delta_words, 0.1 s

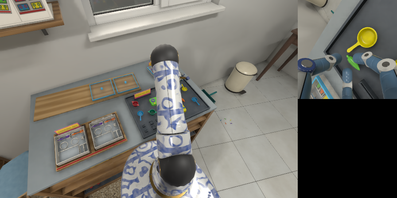R 220 725 711, 49 79 36, -65 61 -46, 22, tips 0 -19 146, 17 10 147, -17 10 147. Base. Camera 781, 0 79 61, 100 0 0

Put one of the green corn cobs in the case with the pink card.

R down 1 tipright 1 open 1i500500500m500500500 B500500500
